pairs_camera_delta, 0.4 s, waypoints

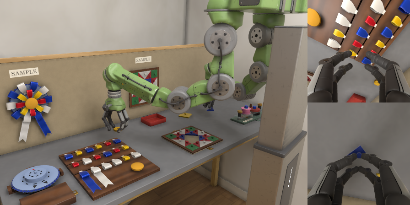R 363 24 1647, -1 95 32, -55 26 -79, 8, tips 18 -10 147, 18 13 147, -18 4 146, -18 -6 146. L -174 116 1143, -1 95 31, -92 -13 37, 33, tips 18 24 146, 18 -24 146, -18 -24 147, -18 24 146. Base. Camera 1452, 0 -95 -31

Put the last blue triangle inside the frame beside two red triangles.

R: position x=-115 y=+15 z=-104 rotation rx=-0.2 ry=+16.8 rz=+5.6 grip=-8 thumb thumb_x=+0 thumb_y=+12 thumb_z=-5 index index_x=+0 index_y=-19 index_z=-8 middle middle_x=+0 middle_y=-15 middle_z=-8 ring ring_x=+0 ring_y=+14 ring_z=-7 | L: position x=-1 y=+0 z=+0 rotation rx=+0.0 ry=+0.0 rz=+0.0 thumb thumb_x=+0 thumb_y=+0 thumb_z=+1 index index_x=+0 index_y=+0 index_z=+0 middle middle_x=+0 middle_y=+0 middle_z=+0 ring ring_x=+0 ring_y=-1 ring_z=+0 | base forward=+0 left=+0 turn_left=+0.0
